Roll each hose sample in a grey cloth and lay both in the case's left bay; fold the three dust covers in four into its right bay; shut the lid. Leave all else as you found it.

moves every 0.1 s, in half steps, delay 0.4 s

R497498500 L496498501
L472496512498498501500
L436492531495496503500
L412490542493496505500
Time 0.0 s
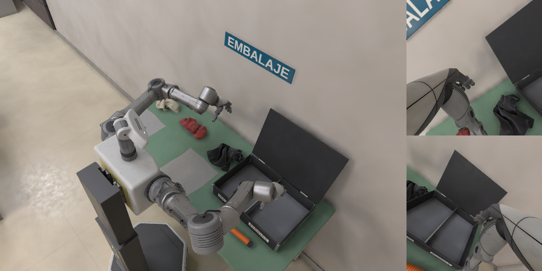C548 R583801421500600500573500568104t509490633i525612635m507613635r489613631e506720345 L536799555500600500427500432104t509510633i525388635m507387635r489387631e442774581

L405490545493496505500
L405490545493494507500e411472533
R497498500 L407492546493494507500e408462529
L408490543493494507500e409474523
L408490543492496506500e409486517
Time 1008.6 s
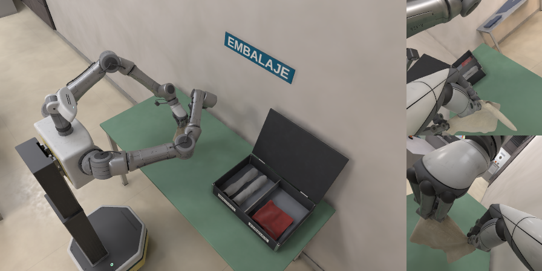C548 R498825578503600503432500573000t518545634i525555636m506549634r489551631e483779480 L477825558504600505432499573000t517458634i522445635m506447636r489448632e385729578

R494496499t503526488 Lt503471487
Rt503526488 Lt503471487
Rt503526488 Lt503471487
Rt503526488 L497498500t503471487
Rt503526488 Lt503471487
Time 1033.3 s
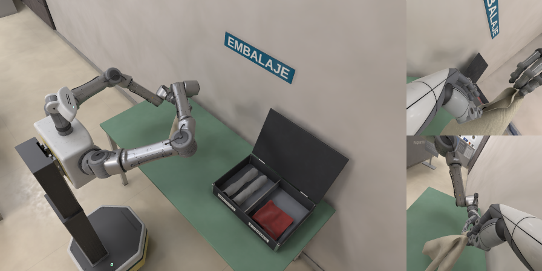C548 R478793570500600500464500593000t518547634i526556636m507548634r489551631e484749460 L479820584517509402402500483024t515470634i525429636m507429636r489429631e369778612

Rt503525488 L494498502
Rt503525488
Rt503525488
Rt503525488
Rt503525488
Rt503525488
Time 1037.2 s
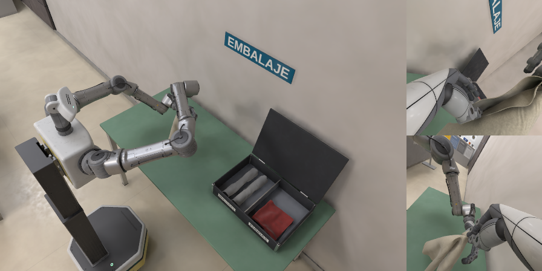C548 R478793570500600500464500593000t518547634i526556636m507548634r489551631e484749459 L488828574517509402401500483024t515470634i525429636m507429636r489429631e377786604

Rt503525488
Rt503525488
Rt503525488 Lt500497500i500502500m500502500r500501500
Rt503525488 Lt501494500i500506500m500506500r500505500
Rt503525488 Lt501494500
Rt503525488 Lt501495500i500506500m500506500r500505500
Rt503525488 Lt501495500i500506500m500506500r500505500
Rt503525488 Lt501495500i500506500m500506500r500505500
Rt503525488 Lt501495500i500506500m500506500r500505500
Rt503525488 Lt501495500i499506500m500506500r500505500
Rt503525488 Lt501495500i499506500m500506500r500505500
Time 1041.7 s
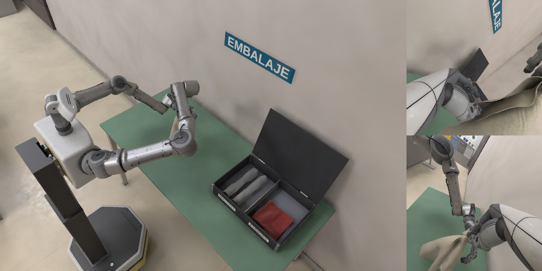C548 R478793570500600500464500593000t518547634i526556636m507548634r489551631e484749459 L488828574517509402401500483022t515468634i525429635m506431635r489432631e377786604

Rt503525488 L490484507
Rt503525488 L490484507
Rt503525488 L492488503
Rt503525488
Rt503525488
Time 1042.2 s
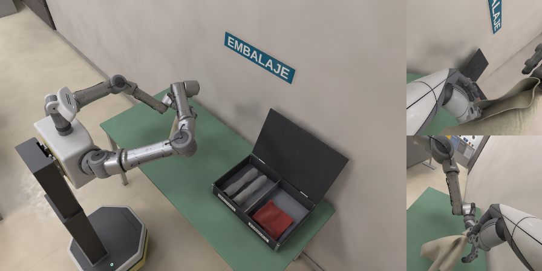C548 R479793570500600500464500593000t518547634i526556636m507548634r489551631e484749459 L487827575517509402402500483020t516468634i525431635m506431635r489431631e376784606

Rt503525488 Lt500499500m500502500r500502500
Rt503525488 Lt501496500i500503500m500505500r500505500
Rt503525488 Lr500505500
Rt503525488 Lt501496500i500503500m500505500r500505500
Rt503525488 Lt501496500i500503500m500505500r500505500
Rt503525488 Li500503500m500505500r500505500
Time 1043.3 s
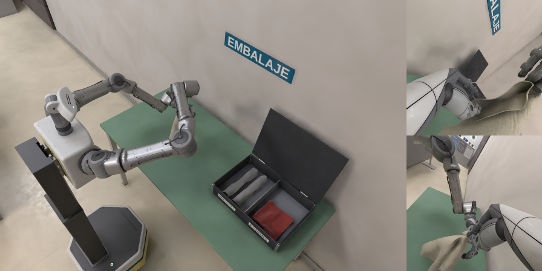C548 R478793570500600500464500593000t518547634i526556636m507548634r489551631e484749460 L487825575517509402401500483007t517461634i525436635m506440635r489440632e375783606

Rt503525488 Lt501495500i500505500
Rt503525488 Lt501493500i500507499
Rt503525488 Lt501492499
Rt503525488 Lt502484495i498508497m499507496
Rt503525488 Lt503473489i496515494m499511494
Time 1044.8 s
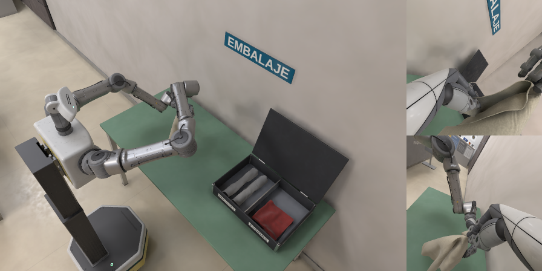C548 R478793570500600500464500593000t518547634i526556636m507548634r489551631e484749460 L487825575517509402402500483000t518455635i523444636m507447637r489449632e375783606

Rt503525488 Lt504469486
Rt503525488 Lt504469486
Rt503525488 Lt504469486
Rt503525488 Lt504469486
Rt503525488 Lt504469486
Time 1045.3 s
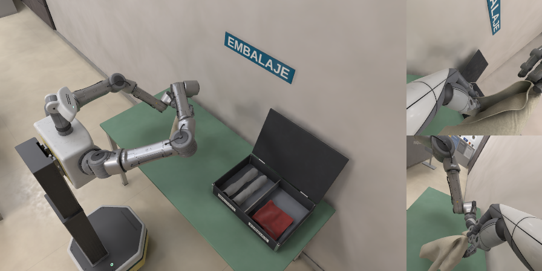C548 R478793570500600500464500593000t518547634i526556636m507548634r489551631e484749460 L487825575517509402401500483000t518455635i524444636m507447636r489449632e375783606

Rt503525488 Lt504469486
Rt503525488 Lt504469486
Rt503525488 Lt504469486
Rt503525488 Lt504469486
R493498505t503525488e498496514 L490496507501496502500t504469486e501494502
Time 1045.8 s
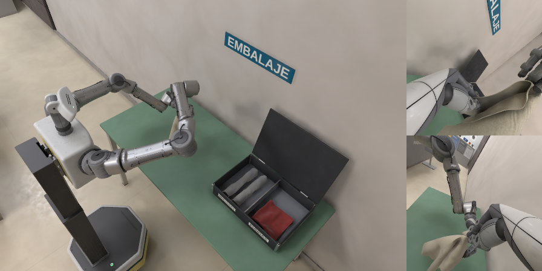C548 R478793570500600500464500593000t518547634i526556636m507548634r489551631e484749459 L487825575517509402401500483000t518455635i524444636m507447637r489449632e375784606

R484502516500502500500t503525488 L470492531507488503500t504469486e472474527
R472504527t503525488 L452488553511480505500t504469486e443460548
R467504533500502500500t503525488 L442488563512478506500t504468485
R469506532t503525488 L442488560513478505500t504468485
R472506530500502500500t503525488 L447486560513478505500t504468485
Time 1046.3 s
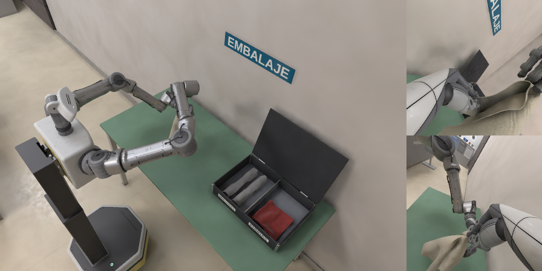C548 R478793571500600500464500593000t518547634i526556636m507548634r489551631e484748461 L485825578521511403402500479000t518455635i524444636m507447636r489449632e372780609

R474508528500504500500t503525488 L447488557513478505500t504468485
R474506528t503525488 L449488556513478505500t504468485e432482528
R472504530t503525488 L450490557513478505500t504468485e433484523
R472504530500502500500t503525488 L448488559513478505500t504468485
R474506526t503525488 L452486553513480508500t504468485
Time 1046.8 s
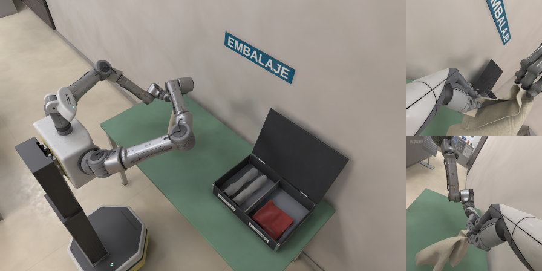C548 R470795580500600499466501594000t518547634i526556636m507548634r489551631e482749469 L471822596541524412409499458000t518455635i524445636m507447636r489449632e349771623

R479502519502504499500t503525488 L465476537518486512500t504468486
R489498513502504499500t503525488e494496519 L478468521522492517500t504468486e461500508
R493496507501504502500t503525488e493494517 L483464514523494518500t504468486e465514510
R491496509501504502500t503525488 L482466515523492518500t504468485
R491498509500504500500t503525488 L480466514523494518500t504469485
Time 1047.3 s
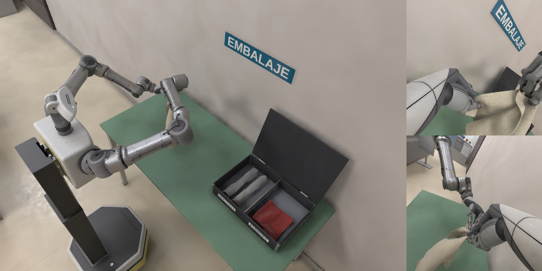C548 R463797588500600499468501595000t518547634i526556636m507548634r489551631e480749477 L459819612554539425419499442000t518455635i524445636m507447636r489449632e329768628

R491496509502504499500t503525488 L481464518523494518500t504469485
R491496509502504499500t503525488 L481464518523494518500t504469485
R490496510500504500500t503525488 L483464517523492518500t504469486
R490498510500504500500t503525488 L483464517525492519500t504468486
R493498507t502524488i495482492m499496497r500501500 L484470516522494517500t504469486
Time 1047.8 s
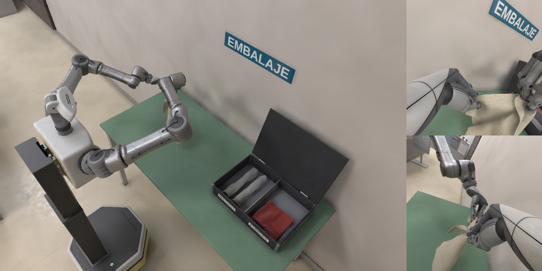C548 R461797591500600500472500596000t518547634i526556636m507548634r489551631e479747480 L454811619549562439423499436000t518455635i524444636m507447636r489449632e321765629

R497498502500502500500t501511494i497492496m500504500r500508501 L491480509514498512500t504469486
Rt498492499i499508499m501519503r500517501 L498492501507500507500t504469486
R499498496500502500500t497481501i499516500m501522502r500521500 L500496497505500504500t504469486
Rt496479502i499520500m501517502r500516500 L500496497505500504500t504469486
R499496496i499513499m499511499r500508499 L499494496505500504500t504469486
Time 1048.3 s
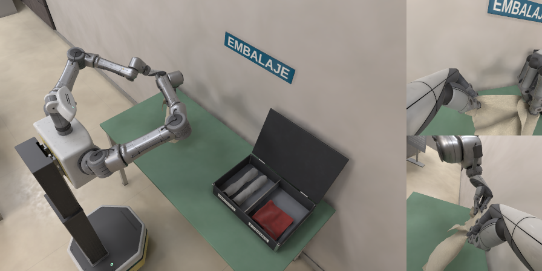C548 R460796594500600500474500597000t518547633i526556636m506549634r489553632e478747483 L450804624541579455427500432000t518455635i524444636m507448636r489449632e320755627

R499498496500502500500t499495500i500504499 L499494496505500504500t504469486
R499498496 L499496496503500505500t504469486
Rt500501500m500501500 L499496498503500505500t504469486
R499498496502502499500i500499500 L499496498505500504500t504469486
L499496496505500504500t504469486
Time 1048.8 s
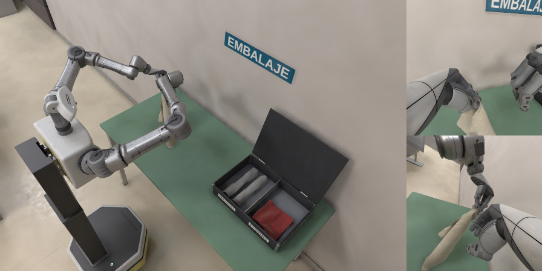C548 R460796594500600499476501597031t515527634i524575635m507573635r488574631e478747482 L450803624538583459427500432000t518455635i524444636m507448636r489449632e322753627

R499498496500502500500 L499496496505500504500t504469486
L499496498505500504500t504469486
L499496498t504469486
Lt504469486
Lt504469486
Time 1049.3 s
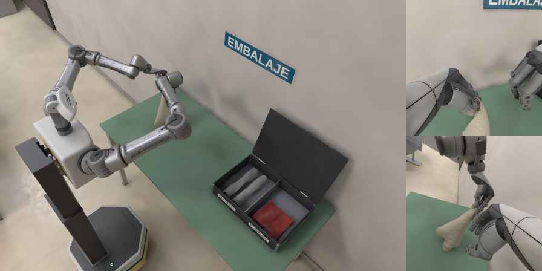C548 R460796594500600500477500597030t515528634i525574635m507574635r488574631e478746482 L450803625535586462427500432000t518455635i524444636m507448636r489449632e323751626

R499498496 Lt504469486
Lt504469486
Lt504469486
R499498496 L501498494t504469486
Lt504469486
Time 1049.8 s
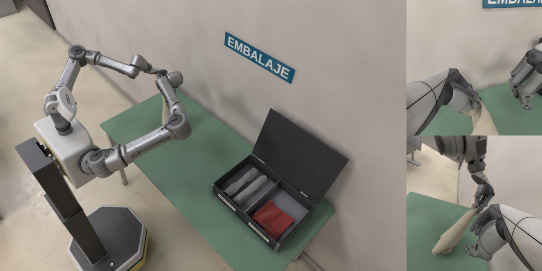C548 R460796594500600500478500597030t515528634i525574635m507574635r488574631e478746482 L450803625534587463427500432000t518455635i524444636m507448636r489449632e323751626

L499498496t504469486
Lt504469486
R499498496 Lt504469486
Lt504469486
Lt504469486
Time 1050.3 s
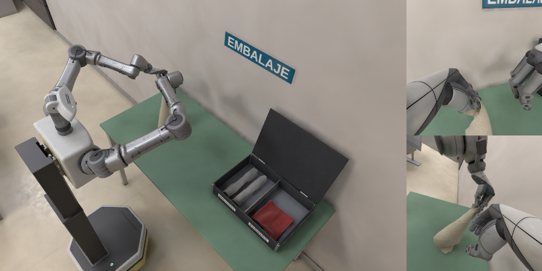C548 R460796594500600500478500597030t515528634i525574635m507574635r488574631e478746482 L450803625534587463427500432000t518455635i524444636m507448636r489449632e324751626

R503500493500502500500t500498500i500502500m500503500r500503500 L499494496502500503500t504469486
R518510480499510506500t499496500i500504500m500504500r500505500 L502478499510500510500t504469486
R533520464500518510500r500504500 L504462499519502516500t504469486e536456482
R542524456501520512500 L507456495524502520500t504469486
R542524456501520512500 L507456495525502522500t504469486
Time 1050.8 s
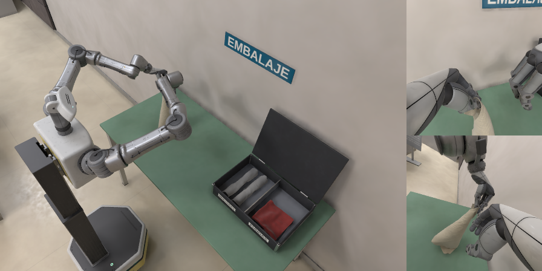C548 R460797593500600500478500598031t515527634i525574635m507574635r488574631e478746481 L450803625533587464427500432000t518455635i524444636m507448636r489449632e324750626

R539524458501520512500 L506456498525502522500t504469486
R538524461500520510500e511510463 L503458500525502522500t504469486
R537524459498520511500 L503458500523502523500t504469486
R535526463499520513500 L503460500525502522500t504469486
R524532478507518520500 L505468497525506519500t504469486
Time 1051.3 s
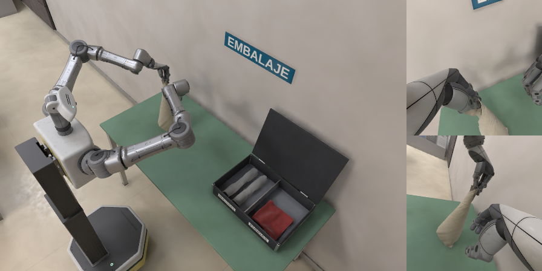C548 R471803583489599501496499600038t514524634i525578635m507578635r488578631e483750469 L451792626516597482426500433000t518455635i524444636m507448636r489449632e332738620

R513536494511518526500 L505478494524508517500t504469486
R506538501512516528500 L505486494523510515500t504469486
R504536502512516528500 L504490495524512513500t504469486e528486480
R504538502514518530500 L503492493525514512500t504469486
R504538499514518530500 L503492490522514511500t504469486
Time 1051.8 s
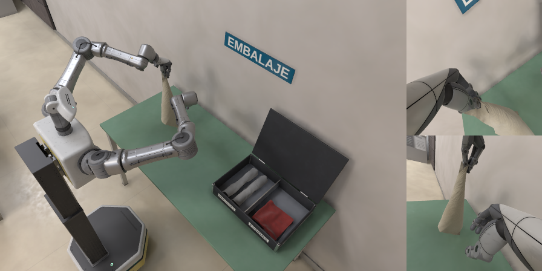C548 R478812577473596507515497599038t514524634i525578635m507578635r488578631e486756459 L452784627497600505423501436000t518454635i524444636m507448636r489449632e342730614

R504538499512516528500e505542489 L503494490522512511500t504469486
R506540501512516528500 L504494492524512513500t504469486
R504538502514518530500 L503494493524514513500t504469486
R501540502514518530500 L504494492524514513500t504469486
R501540502512516528500 L503492493524512513500t504469486
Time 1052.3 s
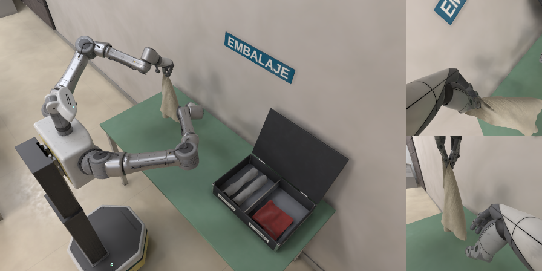C548 R479822578450583524532492594038t514524634i525578635m507578635r488578631e488768454 L453782626488595528415505447000t518454635i524444636m507448636r489449632e347726609

R501540502512516528500 L501494492524512513500t504469486
R501540502514518530500 L501494492522514511500t504469486
R501540502514518530500 L503494493522514511500t504469486e520492483
R501540502514516527500 L503496493524512513500t504469486
R501540502514516527500 L503494493524512513500t504469486
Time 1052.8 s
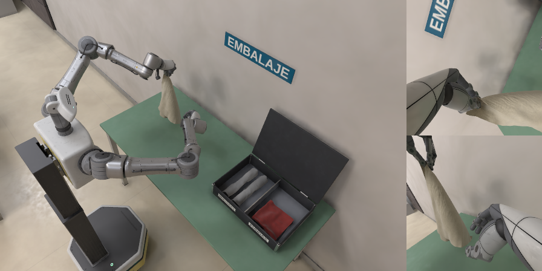C548 R480833579435563542549492587038t514524634i525578635m507578635r488578631e488782451 L455780625481585550409504459000t518454635i524444636m507448636r489449632e352724605

R501540502514518530500 L501496494524512513500t504469486
R500536503511516526500 L499496496520512511500t504469486
R496522501506510515500 L498496497512508506500t504469486
Lt504469486
Lt504469486
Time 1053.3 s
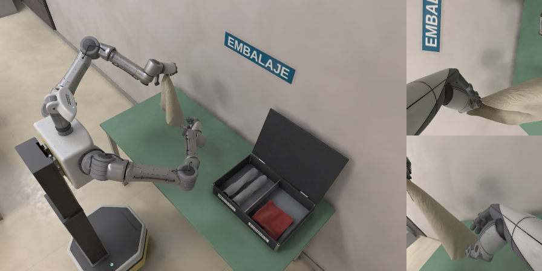C548 R482843581429537560564498577038t514524634i525578635m507578635r488578631e485803447 L456778624480569570404501471000t518454635i524444636m507448636r489449632e356722601

Lt504469486
Lt504469486
Lt504469486
R497496502 L496498501t504469486
R495496503 L494498502t504469486
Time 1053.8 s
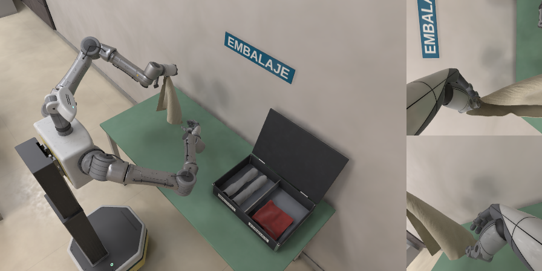C548 R482846581429531564567500574038t514524634i525578635m507578635r488578631e484808446 L456778624480564574403500474000t518454635i524444636m507447636r489449632e357721601

Lt504469486
Lt504469486
L496498501t504469486
Lt504469486
Lt504469486
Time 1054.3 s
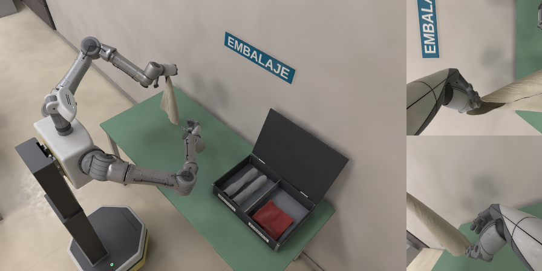C548 R482846581429531564567500574038t514524634i525578635m507578635r488578631e484808447 L456778624480564574403500474000t518454635i524444636m507447636r489449632e357722601

Lt504469486
Lt504469486
Lt504469486
Lt504469486
Lt504469486
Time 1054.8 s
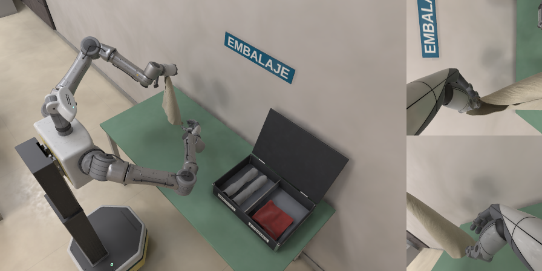C548 R482846581429531564567500574038t514524634i525578635m507578635r488578631e484808447 L456778625480564574403500474000t518454635i524444636m507447636r489449632e357722601

Lt504469486
Lt504469486
Lt504469486
Lt504469486
Lt504469486
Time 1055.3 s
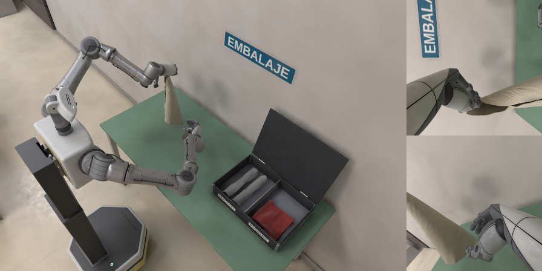C548 R482846581429531564567500574038t514524634i525578635m507578635r488578631e484808447 L456778625480564574403500474000t518454635i524444636m507447636r489449632e357722601

Lt504469486
Lt504469486
Lt504469486
Lt504469486
Lt504469486
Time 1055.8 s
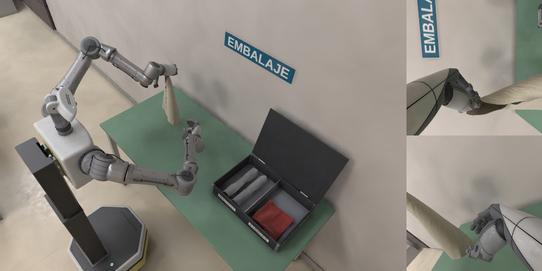C548 R482846581429531564567500574038t514524634i525578635m507578635r488578631e484808447 L456778625480564574403500474000t518454635i524444636m507447636r489449632e357722601

Lt504469486
Lt504469486
Lt504469486
Lt504469486
Lt504469486
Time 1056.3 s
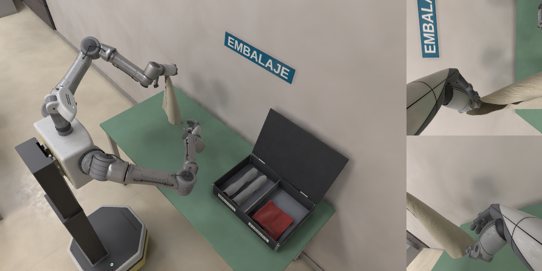C548 R482846581429531564567500574038t514524634i525578635m507578635r488578631e484808447 L456778625480564574403500474000t518454635i524444636m507447636r489449632e357722601

Lt504469486
Lt504469486
Lt504469486
Lt504469486
Lt504469486
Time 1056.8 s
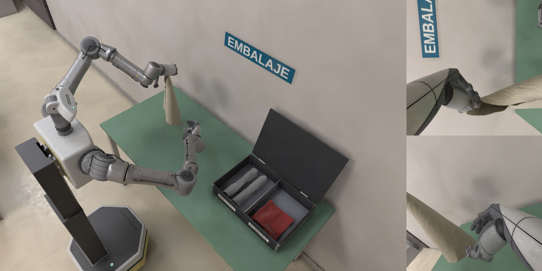C548 R482846581429531564567500574038t514524634i525578635m507578635r488578631e484808447 L456778625480564574403500474000t518454635i524444636m507447636r489449632e357722601

Lt504469486
Lt504469486
Lt504469486
Lt504469486
Lt504469486
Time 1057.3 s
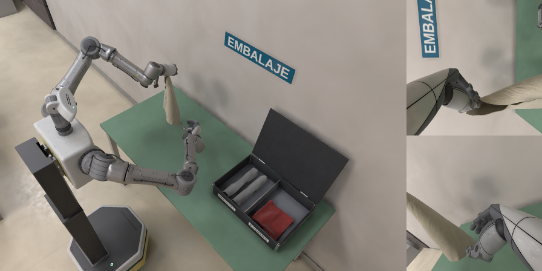C548 R482846581429531564567500574038t514524634i525578635m507578635r488578631e484808447 L456778625480564574403500474000t518454635i524444636m507447636r489449632e357722601

Lt504469486
Lt504469486
Lt504469486
Lt504469486
L497500500500500503500t504469486
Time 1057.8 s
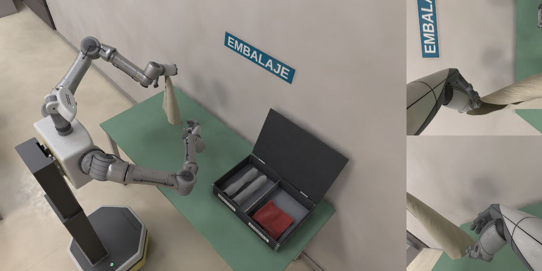C548 R482846581429531564567500574038t514524634i525578635m507578635r488578631e484808447 L456778625480564574403500474000t518454635i524444636m507447636r489449632e357722601

L498500501499502516500t504469486
L498498501497504527500t504469486
L500498500496504530500t504469486
L500498500495504531500t504469486
L500500500495504531500t504469486
L498500501496504530500t504469486
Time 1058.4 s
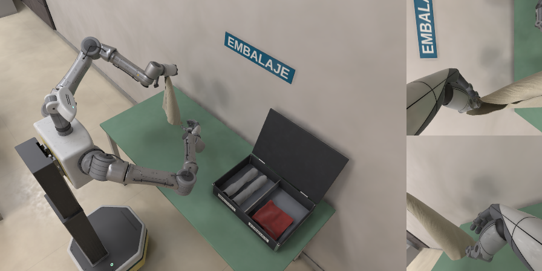C548 R482846581429531564567500574038t514524634i525578635m507578635r488578631e484808447 L456778625476563574403492475000t518454635i524444636m507447636r489449632e359721599

L498500501498504531500t504469486e539508472
L498498501498504531500t504469486
L498498501496504530500t504469486
L498500501496504530500t504469486
L497500502495504531500t504469486
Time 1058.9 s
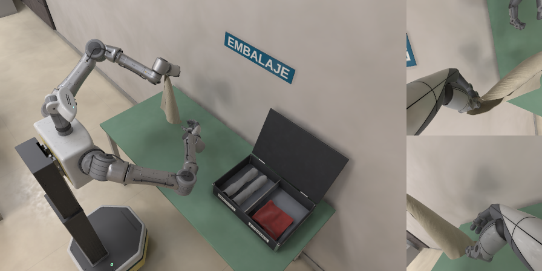C548 R482846581429531564567500574038t514524634i525578635m507578635r488578631e484808447 L456778625461557572409463480000t518454635i524444636m507447636r489449632e367722593

L497500502496504530500t504469486
L498500501498504531500t504470486
L498500501498504531500t504470486
L498502501496504530500t504470486
L497502502496504530500t504470486
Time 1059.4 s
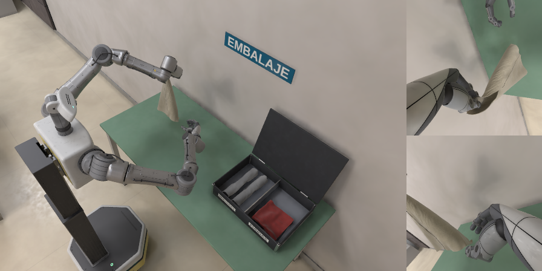C548 R482846581429531564567500574038t514524634i525578635m507578635r488578631e484808447 L456778626448547572423438485000t518454635i524444636m507447636r489449632e377726587

L496500501498504531500t504470486
L496500501498504531500t504470486
L496502501498504531500t504470486
L494502499497504527500t504470486
L493500497499502516500t504470486
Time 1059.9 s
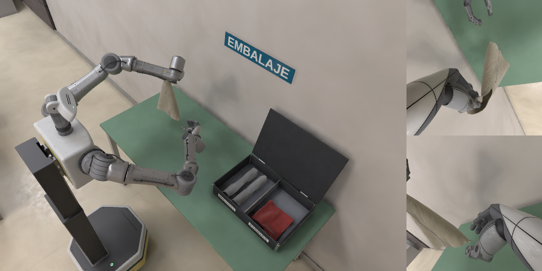C548 R482846581430531564567500574038t514524634i525578635m507578635r488578631e484807447 L457778626440533573444418491000t518454635i524444636m507447636r489449632e389736579

Lt504470486
R493496500 Lt504470486
Lt504470486
Lt504470486
Lt504470486
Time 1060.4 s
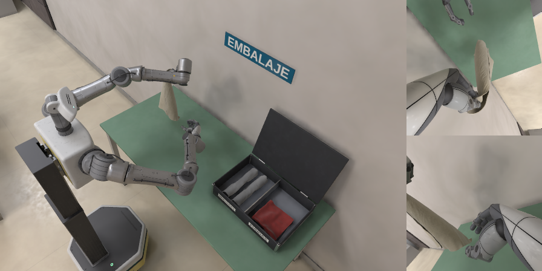C548 R482846581429531564567500574038t514524634i525578635m507578635r488578631e484807447 L457778627436521573463407495000t518454635i524444636m507447636r489449632e397747571

Lt504470486
L492500499t504470486
Lt504470486
Lt504470486
Lt504470486
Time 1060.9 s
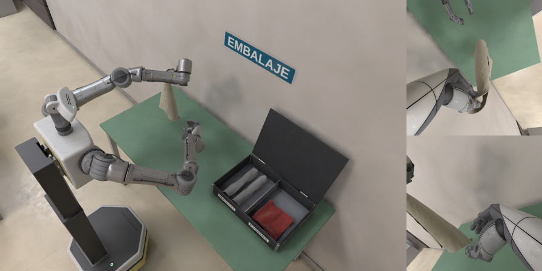C548 R482846581429531564567500574038t514524634i525578635m507578635r488578631e484807447 L457778627436521574463407494000t518454635i524444636m507447636r489449632e397747571

Lt504470486
Lt504470486
Lt504470486
Lt504470486
Lt504470486
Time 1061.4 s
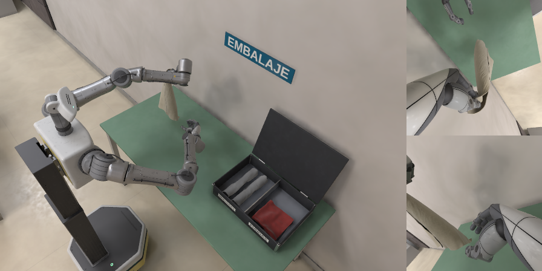C548 R482846581429531564567500574038t514524634i525578635m507578635r488578631e484807447 L457778627436521574463407494000t518454635i524444636m507447636r489449632e397747570

Lt504470486
Lt504470486
Lt504470486
Lt504470486
Lt504470486
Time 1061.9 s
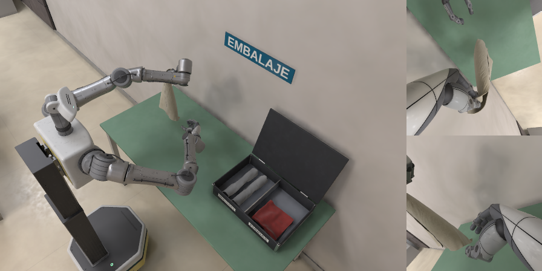C548 R482846581429531564567500574038t514524634i525578635m507578635r488578631e484807447 L457778627436521574463407494000t518454635i524444636m507447636r489449632e397747570

Lt504470486
Lt504470486
Lt504470486
Lt504470486
Lt504470486
Lt504470486
Lt504470486
Lt504470486
